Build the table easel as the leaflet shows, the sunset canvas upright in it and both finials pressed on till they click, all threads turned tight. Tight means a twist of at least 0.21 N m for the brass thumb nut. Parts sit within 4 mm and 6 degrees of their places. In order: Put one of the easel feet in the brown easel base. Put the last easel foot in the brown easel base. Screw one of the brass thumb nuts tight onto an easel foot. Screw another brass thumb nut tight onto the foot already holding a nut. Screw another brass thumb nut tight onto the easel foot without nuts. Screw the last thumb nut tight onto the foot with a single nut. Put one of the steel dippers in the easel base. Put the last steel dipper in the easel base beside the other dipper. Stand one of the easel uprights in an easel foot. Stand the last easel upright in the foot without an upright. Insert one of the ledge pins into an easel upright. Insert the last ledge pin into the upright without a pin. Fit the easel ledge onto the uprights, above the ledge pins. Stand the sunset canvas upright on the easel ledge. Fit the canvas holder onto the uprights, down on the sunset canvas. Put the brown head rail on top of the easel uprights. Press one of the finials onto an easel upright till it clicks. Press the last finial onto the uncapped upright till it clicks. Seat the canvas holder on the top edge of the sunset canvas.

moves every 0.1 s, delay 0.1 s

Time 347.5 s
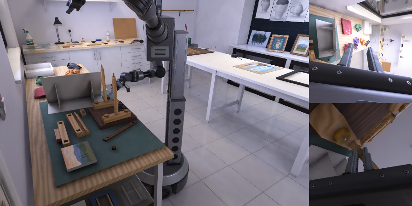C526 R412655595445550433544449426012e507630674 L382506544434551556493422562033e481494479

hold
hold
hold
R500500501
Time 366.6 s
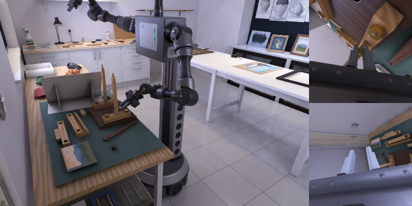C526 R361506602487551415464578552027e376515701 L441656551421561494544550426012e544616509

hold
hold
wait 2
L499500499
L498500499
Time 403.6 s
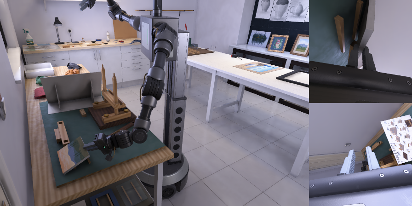C526 R362506655458551425484578561027e410515744 L410665457406533508466409479011e496592483

L500475500500500500500
L501471500
L501471501500500500500
L501477500
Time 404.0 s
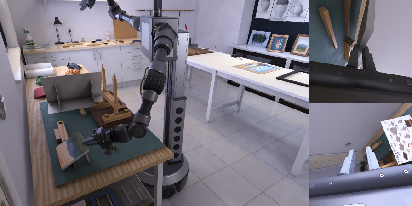C526 R362506655458551425484578561027e410515744 L410656457406534508465409478011e499579474

L500483500
hold
hold
hold
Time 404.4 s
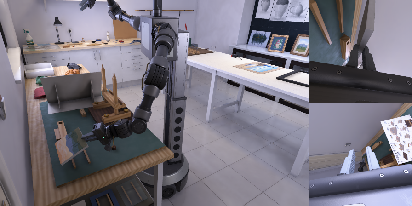C526 R362506655458551425484578561027e410515744 L410652457406534508465409478011e500575472

hold
R499508496499496498536e500505502 L498494508500502502500
R497518491498491496500e500509503 L495488518500505503500
R493534483496483493500e494518499 L490478534500510504500
R490546477494477491500 L486471547500514505500
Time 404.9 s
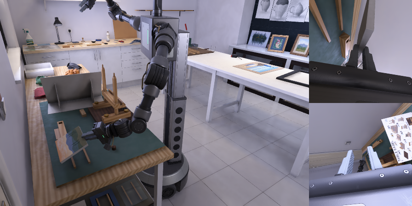C526 R362510653466551421482579559049e409518744 L409649461406532512466408480011e500572471

R488556473492472488500 L483465556501517506500
R487560472492470488500 L482464561501519507500
R488558472491470488500 L482461562501519509500
R490552474492472489500 L484462561501519509500
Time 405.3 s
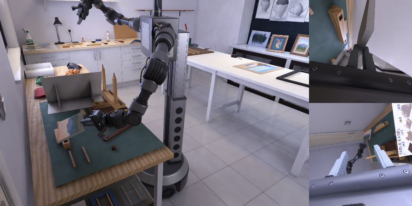C526 R358528644499546411476586545063e403527739 L404638479408526529469406485011e499567469

R493541479493478491500 L485461561502519509500
R496527485495485494500 L485460561502519509500
R498514493498493497500 L485460561502518510500
R500505499 L485460563501518510500
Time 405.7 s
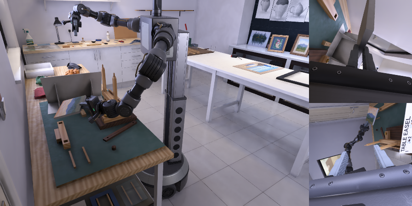C526 R354545635532536412476593529063e393529721 L397622504417514553478403491011e493561469

L485460563501518510500
L486461562502517510500e471493507
L485462560503517510500e467495510
L485462559503517511500e465496512
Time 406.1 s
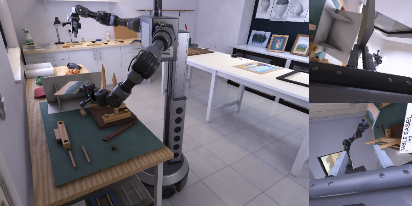C526 R355546635533536413476593529063e393528720 L391608528430503571488401493011e483559472

L485461560503517511500e463497515
L487462560503516511500e463498517
L487461560504516511500e462499520
L487461559504516512500e459499524
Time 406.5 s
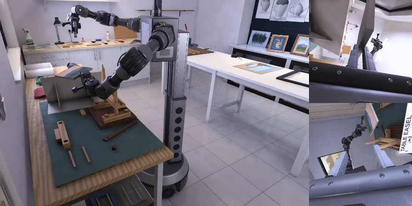C526 R354546635533536413476593529063e393528720 L385593550447492585501400490011e469558478

L487462558504516512500e459501527
L486462558504516512500e458501531
L486462558505515511500
L487462557505515511500
